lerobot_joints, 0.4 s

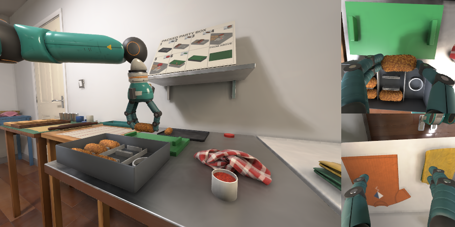R joints -57 104 106 96 -72 109 107, 379 -493 236, 0 0 -100, 0 100 0, 126, tips 0 -75 146, 12 74 147, -12 74 147. L joints 97 86 -60 119 -94 86 -34, 504 281 91, 23 4 -97, -1 -100 -5, 69, tips 0 46 146, 12 -39 146, -12 -41 147. Torso joints 372. Base. Head 24 4. Camera 177 37 161, 91 40 -7, 40 -92 0
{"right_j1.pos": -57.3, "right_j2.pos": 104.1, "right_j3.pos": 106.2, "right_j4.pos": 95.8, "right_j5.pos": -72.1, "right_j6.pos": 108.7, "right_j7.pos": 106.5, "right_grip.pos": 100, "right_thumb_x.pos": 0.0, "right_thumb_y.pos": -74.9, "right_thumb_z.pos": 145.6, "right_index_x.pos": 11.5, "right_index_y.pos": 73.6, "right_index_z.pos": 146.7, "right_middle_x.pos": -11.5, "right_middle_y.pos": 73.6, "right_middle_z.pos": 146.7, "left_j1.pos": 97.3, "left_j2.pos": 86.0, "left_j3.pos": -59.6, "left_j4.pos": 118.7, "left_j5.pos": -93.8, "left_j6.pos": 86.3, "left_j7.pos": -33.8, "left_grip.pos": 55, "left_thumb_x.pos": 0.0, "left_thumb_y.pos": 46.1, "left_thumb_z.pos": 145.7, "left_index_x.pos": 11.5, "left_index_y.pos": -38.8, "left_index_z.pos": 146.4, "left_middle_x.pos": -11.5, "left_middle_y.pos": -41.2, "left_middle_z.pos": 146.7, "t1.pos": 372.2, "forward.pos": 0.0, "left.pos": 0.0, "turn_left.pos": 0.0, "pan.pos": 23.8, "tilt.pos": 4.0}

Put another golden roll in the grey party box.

{"right_j1.pos": -57.3, "right_j2.pos": 104.1, "right_j3.pos": 106.2, "right_j4.pos": 95.7, "right_j5.pos": -72.1, "right_j6.pos": 108.7, "right_j7.pos": 106.5, "right_grip.pos": 100, "right_thumb_x.pos": 0.0, "right_thumb_y.pos": -74.9, "right_thumb_z.pos": 145.6, "right_index_x.pos": 11.5, "right_index_y.pos": 73.6, "right_index_z.pos": 146.8, "right_middle_x.pos": -11.5, "right_middle_y.pos": 73.6, "right_middle_z.pos": 146.8, "left_j1.pos": 93.3, "left_j2.pos": 97.5, "left_j3.pos": -57.1, "left_j4.pos": 129.7, "left_j5.pos": -84.5, "left_j6.pos": 85.9, "left_j7.pos": -33.8, "left_grip.pos": 42, "left_thumb_x.pos": 0.0, "left_thumb_y.pos": 40.9, "left_thumb_z.pos": 145.6, "left_index_x.pos": 11.5, "left_index_y.pos": -35.8, "left_index_z.pos": 146.0, "left_middle_x.pos": -11.5, "left_middle_y.pos": -36.7, "left_middle_z.pos": 146.6, "t1.pos": 372.1, "forward.pos": 0.1, "left.pos": 0.1, "turn_left.pos": 0.0, "pan.pos": 23.8, "tilt.pos": 4.0}
